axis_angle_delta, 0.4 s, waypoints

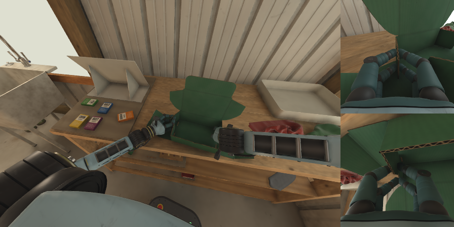R 480 -92 923, 61 -8 -79, 13 99 0, 0, tips 19 -7 130, 19 5 129, -19 8 129, -19 -2 129. L 508 169 892, 86 -50 -9, -50 -86 -1, 0, tips 19 6 130, 19 -6 130, -19 -5 130, -19 7 130. Base. Head 22 48. Camera 124 30 1397, 62 25 -74, 38 -93 0

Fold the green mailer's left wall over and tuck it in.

right position: 1.5 0.1 -1.6; rotation: 0.02 0.20 -0.98 4.9; gripper: 0.0; thumb: 0.1 2.4 -1.5; index: -0.3 -3.2 -2.4; middle: 0.0 -3.3 -2.4; ring: 0.0 2.9 -2.3
left position: 0.1 0.0 -0.2; rotation: -0.94 0.34 0.00 0.2; thumb: 0.0 -2.2 -1.4; index: 0.0 3.2 -2.4; middle: 0.0 3.2 -2.3; ring: 0.0 -3.2 -2.3
base: 0.0 0.0 0.0
head: -0.1 0.0
